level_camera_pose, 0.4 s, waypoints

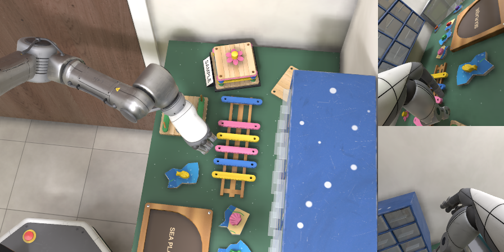R -61 951 99, 58 63 52, 76 -17 -63, 104, tips 9 -10 133, 25 112 135, 7 113 135, -11 113 131. L -62 1304 559, 25 96 13, -58 3 82, 10, tips 16 -32 134, 17 -69 135, 7 -46 79, -11 -43 71. Base. Camera 1348, -7 90 42, 100 7 0
R485738275558563552576483437104t500500500i500500500m500500500r500500500 L485826390525596513442503582010t500500500i500500500m500500500r500500500 B500500500

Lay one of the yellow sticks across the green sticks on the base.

R485738275558563553576483437104 L498826374534594503486502599010i499501500r500500499
